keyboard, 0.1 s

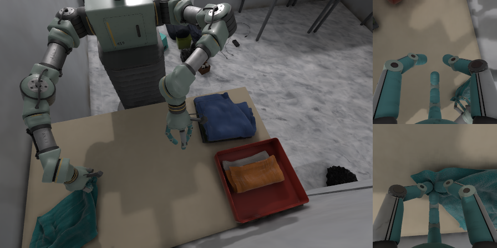R -387 848 119, 0 100 -3, -35 -3 -94, 5, tips 0 -13 143, 9 3 143, -8 2 143. L 15 667 249, 12 88 -45, 24 -47 -85, 32, tips 0 24 146, 21 -12 146, -21 -12 146. Base. Camera 897, 4 90 44, 100 -5 0

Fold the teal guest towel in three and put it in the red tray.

R> r6 s1 k1 e1 z8 L> x1
